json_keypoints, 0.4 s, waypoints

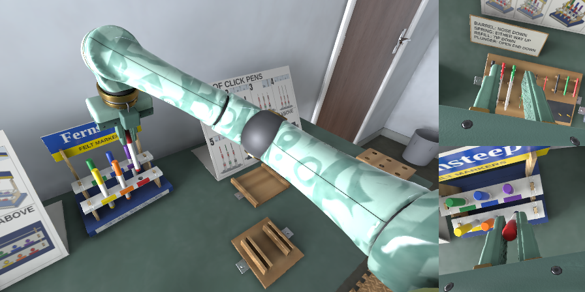R 654 -86 210, 34 5 -94, 13 -99 -1, 13. L 416 443 242, 42 0 -91, 0 -100 0, 26. Base. Head -33 37. Camera 200 -48 482, 67 -44 -60, -55 -84 0
{"right": {"points": [613.2, -92.3, 322.8, 652.0, -70.0, 210.3, 656.3, -102.4, 210.1]}, "left": {"points": [365.7, 443.1, 351.3, 416.0, 419.9, 242.3, 416.0, 466.1, 242.3]}, "base": [0.0, 0.0, 0.000], "head": [-0.582, 0.639]}

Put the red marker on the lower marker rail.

{"right": {"points": [612.7, -91.8, 315.9, 653.0, -76.4, 203.5, 655.6, -96.2, 203.5]}, "left": {"points": [365.5, 443.0, 351.3, 415.9, 419.9, 242.4, 415.8, 466.1, 242.3]}, "base": [0.1, 0.0, 0.000], "head": [-0.580, 0.638]}
